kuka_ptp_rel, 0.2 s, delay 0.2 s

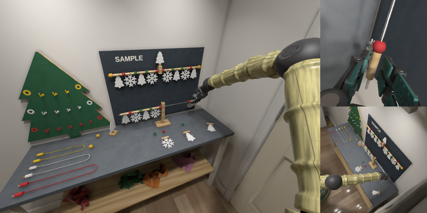R joints 128 26 14 74 -20 -23 72, 1023 -386 183, 58 15 -80, 77 19 60, 27. Torso joints 559. Base. Head -6 30. Camera 140 -10 653, 86 -9 -50, -10 -99 0

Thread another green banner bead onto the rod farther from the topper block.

PTP_REL {A1 1.03, A2 3.35, A3 2.31, A4 1.95, A5 -0.21, A6 -3.68, A7 1.60}
GRIP(43.1)
